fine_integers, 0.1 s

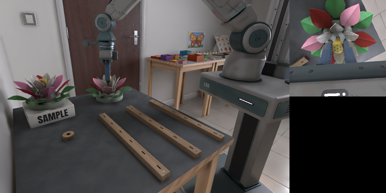R 584 -241 882, 1 0 -100, -27 -96 0, 25. Base. Camera 700 496 1080, -35 -86 -37, -93 36 2
58406,-24094,88229,31109,-4321,98,2472,0,0,0

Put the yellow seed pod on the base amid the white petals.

58315,-24148,88019,31147,-4327,22,1941,4,0,-1
